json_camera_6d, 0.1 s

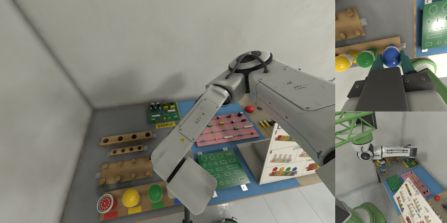R 43 262 428, -3 53 85, 99 -13 11, 49. Base. Camera 616, 0 -64 -77
{"arm": {"position": [0.043, 0.262, 0.428], "rotation": [-0.164, -0.839, 0.518, 0.986, -0.126, 0.108], "gripper": 0.049}, "base": [0.000, 0.000, 0.000]}

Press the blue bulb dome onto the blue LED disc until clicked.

{"arm": {"position": [0.043, 0.267, 0.428], "rotation": [-0.164, -0.839, 0.519, 0.986, -0.126, 0.107], "gripper": 0.040}, "base": [0.000, 0.000, 0.000]}
